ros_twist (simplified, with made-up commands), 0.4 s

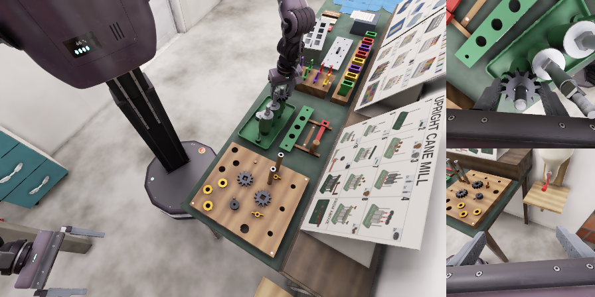R 462 -283 213, 47 67 -57, 82 -57 0, 110. L 245 497 118, 0 0 -100, -38 -93 0, 59. Base. Camera 680 18 766, -47 20 -86, 53 84 -9

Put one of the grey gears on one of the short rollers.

right_twist: {linear: {x: 0.000, y: 0.000, z: 0.000}, angular: {x: 0.00, y: 0.00, z: 0.00}}
right_gripper: {position: 0.110}
left_twist: {linear: {x: 0.000, y: 0.000, z: 0.000}, angular: {x: 0.00, y: 0.00, z: 0.00}}
left_gripper: {position: 0.075}
cmd_vel: {linear: {x: 0.000, y: 0.000}, angular: {z: 0.000}}
